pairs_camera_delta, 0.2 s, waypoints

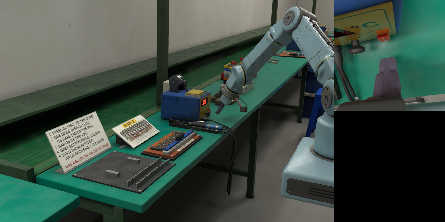R 224 1 1819, -44 77 46, 45 -25 86, 0. Base. Camera 546, 1 -96 -28

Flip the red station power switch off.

position x=+0 y=+3 z=+2 rotation rx=+0.2 ry=+0.1 rz=+0.0 | base forward=+0 left=+0 turn_left=+0.0
